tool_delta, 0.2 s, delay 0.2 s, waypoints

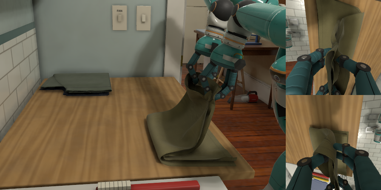R 185 264 901, -27 96 -11, 95 28 11, 0, tips 0 -6 142, 12 8 144, -12 9 145. L 202 266 781, -29 96 3, -95 -28 -15, 1, tips 0 9 142, 12 -10 144, -12 -9 144. Base. Camera 412, 1 33 94, 100 -2 0

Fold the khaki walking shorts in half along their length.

R505542536512500501500t500523486i500482490m500480489 L504459534488499500499t500475485i500519491m500520490 B500500500
